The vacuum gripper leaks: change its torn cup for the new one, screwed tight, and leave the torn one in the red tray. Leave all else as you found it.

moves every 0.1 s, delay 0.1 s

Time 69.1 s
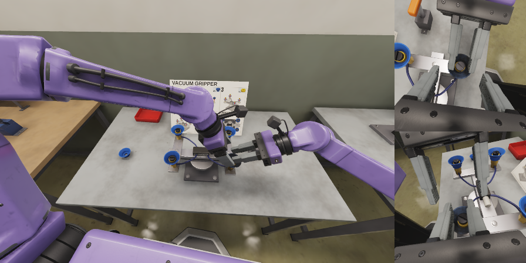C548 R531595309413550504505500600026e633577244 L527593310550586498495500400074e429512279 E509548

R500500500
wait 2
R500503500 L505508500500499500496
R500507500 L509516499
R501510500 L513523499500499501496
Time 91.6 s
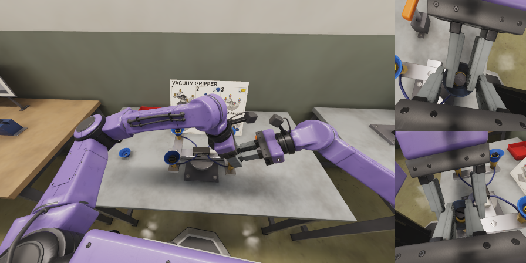C548 R531594309414550505506500600020e632582244 L534597309550586497495500400057e426574315 E509548

hold
R500494500502499500500 L500494500502500500500
R501488501504499499500 L501488501504499499500
R504481503510498498500 L504480503510498498500e503490501
R506477504515497497500e502494497 L506476506516497497500
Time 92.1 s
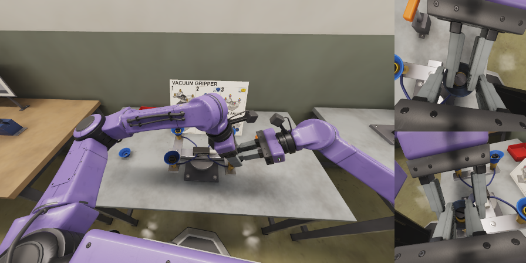C548 R531592309414550505505498600020e632582244 L534596309550586499496501400057e426573315 E509548

R508474505520496496500e502494496 L509472508521497496500
R509473506523496495500 L510472509523496495500
R510472507525496495500 L511471510524496495500
R510474507525496495500e502488493 L510473510525495495500
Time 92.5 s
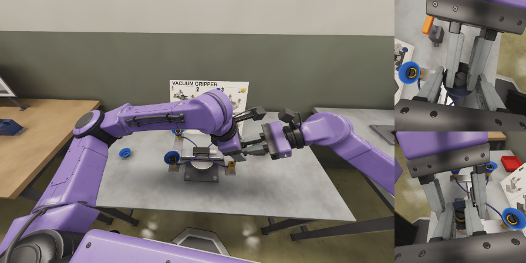C548 R533585311415552512501480598020e633580243 L536588311553583516499520402057e429569315 E509548

R509476506525496495500e503488490 L510475510525495495500
R509478506525495495500 L510476509526495495500
R510480506525495495500 L510478510526496495500
R510482507525495496500 L510479509525496495500
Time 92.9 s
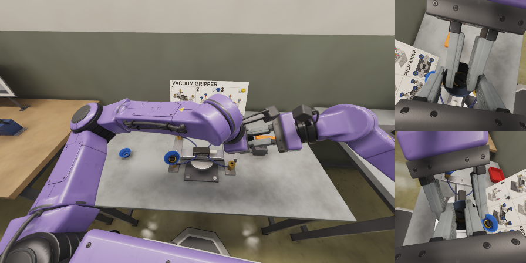C548 R536577313417552522495454589020e633577241 L540580315556573540506545411057e431563315 E509548

R510484507525496496500e503492486 L510481509525496494500e511491499
R510484507525496496500 L510481509525496494500e513492499
R510485507525496495500 L510482509525496494500e514494499
R510486507525496495500 L510483509525495495500e515492499
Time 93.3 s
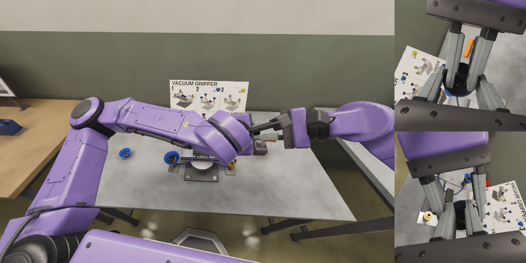C548 R539572315418548531488433573020e634574237 L543574318557556560512567427057e435559315 E509548

R510487508525496495500 L510484509525495495500e515493499
R510487508525496495500 L510484509526495495500e516494499
R510488507525495495500 L510484508526496495500e517497499
R510488507525495495500 L510484508526496495500e517497499
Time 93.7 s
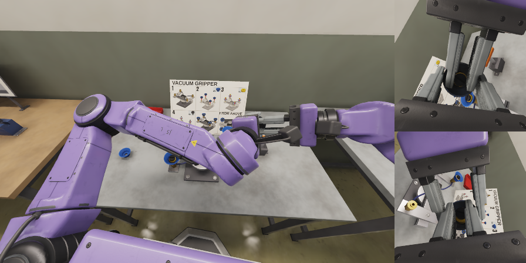C548 R542568317419544539482418555020e635573233 L546569320556537574519581445057e439556314 E509548

R510488507525495495500 L510484508525496495500e517498499
R510488508525496495500 L509485508525496495500e516498499
R510488508525496495500 L509485508525496495500e517498498
R510488508525496495500 L509485508525496494500e517499498
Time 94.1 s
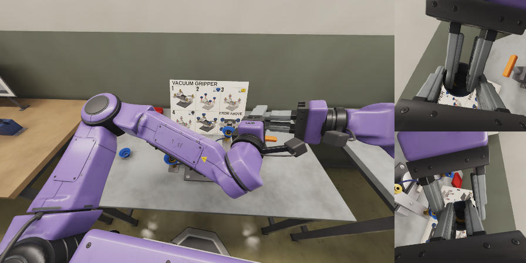C548 R546564320419536547474407526020e635573229 L549564323553510584526593473057e445555314 E509548

R510488508525496496500 L509485508525496494500e518498497
R510489508524496496500 L509485507524496495500
R509490507522496496500 L508487506522496496500e518490494
R508492506518497496500 L507489505518497496500e515485493
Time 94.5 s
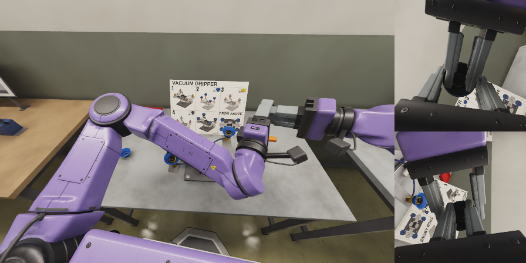C548 R549560322418526551469405500020e635573226 L552560326549484586532595500057e450555313 E509548

R505494504512498498500 L504492503512498497500e511487494
hold
hold
R500500500501500500500 L500500500501500500500
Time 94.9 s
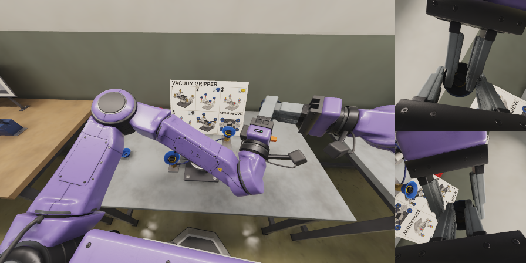C548 R551558324418521553467407484020e635573225 L554557327546469583535593515057e453551312 E509548

R500500500 L500500500
hold
hold
L500499505
L499498509
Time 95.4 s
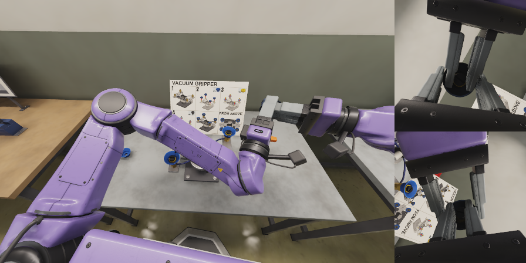C548 R551558324417520553467407483020e635573225 L554557327546468583535592517057e454551311 E509548

L499497513
L499497515e495487496
L499497519e497482493
L497497523
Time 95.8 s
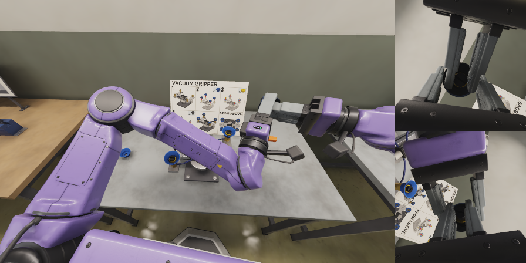C548 R551558324417520553467407483020e635573225 L554556330546468583535592517057e453549311 E509548

L484501525
L469507524e471484496
L452514523498500499500e459484496
L441517523495500498500e449488495
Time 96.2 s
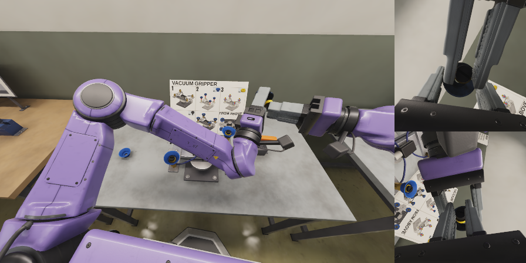C548 R551558324417520553467407483020e635573225 L550556338546468583535592517057e448544309 E509548

L435518529488499495500e440494495
L433518536481499491500e433500492
L432518543476499488500e430503487
L432518546473498486500e430506483
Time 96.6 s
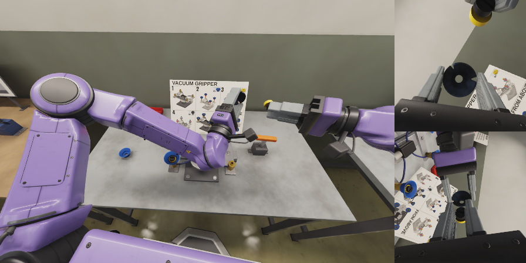C548 R551558324417520553467407483020e635573225 L534561345545472585537592511057e431541308 E509548

L432517546473497486500e432510479
L432518546473496485500
L432519545473495485500
L432520545473493485500
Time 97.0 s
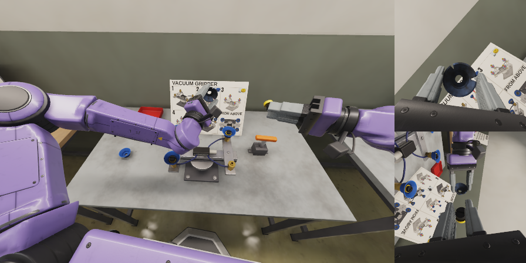C548 R551558324417520553467407483020e635573225 L511567360540493591552584484057e410543302 E509548

L433523545474492485500e456515474
L433524544475491485500e463517477
L434528543476490485500
L434530543476489485500
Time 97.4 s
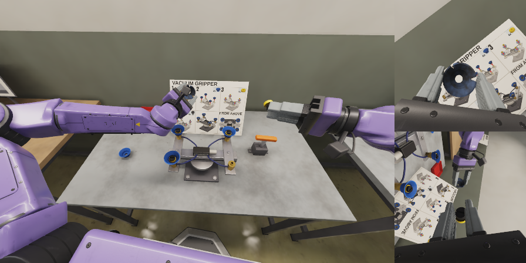C548 R551558324417520553467407483020e635573225 L490574375534513593567567467057e395547294 E509548

L435533542477488485500
L436535541477487485500
R500500500 L437538540478487486500e492509495
L438540539479486487500
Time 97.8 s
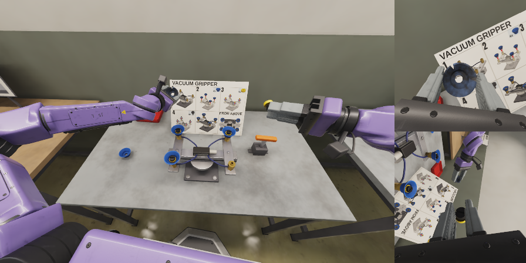C548 R551558324418520553467407483020e635573225 L470584388526532591580545461057e389551289 E509548

L438542539480485488500
L439543538481484488500
L440543538482483488500
L440543537482483489500e513505516
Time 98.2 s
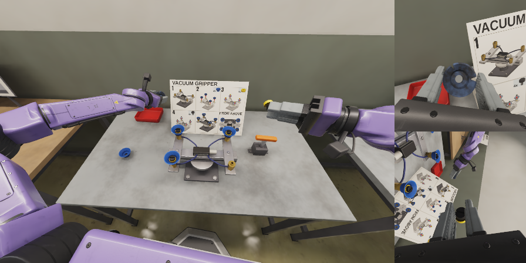C548 R551558324418520553467407483020e635573225 L450597400518549586591525467057e389553289 E509548

L440544537483482489500
L440544536483482490500
L445546533485483491500
L453547529487485493500
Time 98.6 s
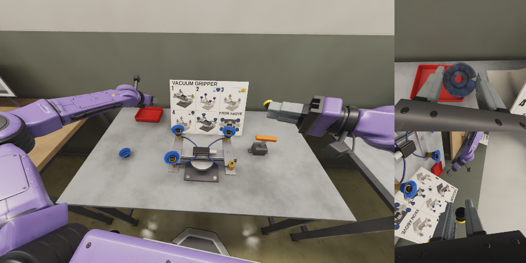C548 R551558324418520553467407483020e635573225 L431611412510563577598508481057e393555295 E509548

L468547519491489496500
L483544511
L494531504
L498518501500499500500
